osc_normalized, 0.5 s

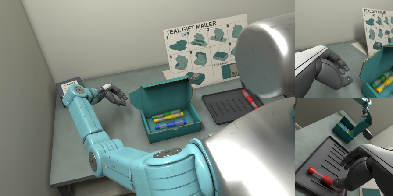R 519 -290 939, 4 4 -100, 18 98 5, 36, tips 15 21 124, 21 72 125, 4 73 125. L 607 257 964, -19 -68 -70, -97 24 2, 14, tips 15 -32 124, 21 -61 126, 4 -61 126. Base. Camera -176 325 1666, 73 -16 -67, -28 -96 -7

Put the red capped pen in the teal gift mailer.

[0.010, -0.025, -0.125, -0.013, -0.017, 0.158, 0.25, 0.000, 0.000, 0.000, 0.000, 0.000, 0.000, 0.000, 0.000, 0.000, 0.000, 0.000, 0.000, 0.000, 0.000, 0.000, 0.70, 0.000, 0.000, 0.000, 0.000, 0.000, 0.000, 0.000, 0.000, 0.000, 0.000, 0.000, 0.000]
